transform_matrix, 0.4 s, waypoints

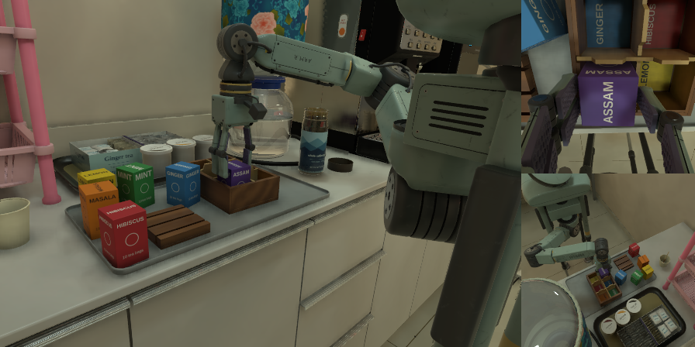R 604 95 96, 0 0 -100, 9 -100 0, 59. Base. Camera 7 464 320, 76 -56 -33, -58 -81 5
matrix: 0.996 0.092 -0.003 0.604 0.092 -0.996 0.001 0.095 -0.002 -0.001 -1.000 0.096; gripper: 0.059
base: 0.000 0.000 0.000

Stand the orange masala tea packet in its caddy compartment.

matrix: 0.996 0.092 -0.004 0.604 0.092 -0.996 -0.001 0.095 -0.004 0.000 -1.000 0.109; gripper: 0.063
